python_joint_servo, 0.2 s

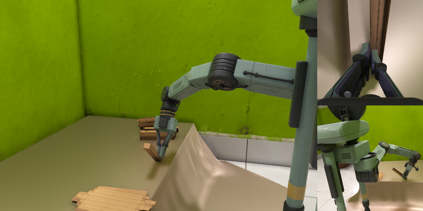R joints -94 103 125 66 -99 -87 -143, 357 602 262, -48 6 -88, 7 100 3, 1. Torso joints 134. Camera -685 309 729, 93 27 -24, 28 -96 -1
arm.servo_j([-1.632, 1.798, 2.189, 1.146, -1.724, -1.510, -2.494])
arm.gripper.move(0.001)
torso.move(0.134)

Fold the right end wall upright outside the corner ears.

arm.servo_j([-1.536, 1.737, 2.212, 1.043, -1.633, -1.647, -2.495])
arm.gripper.move(0.000)
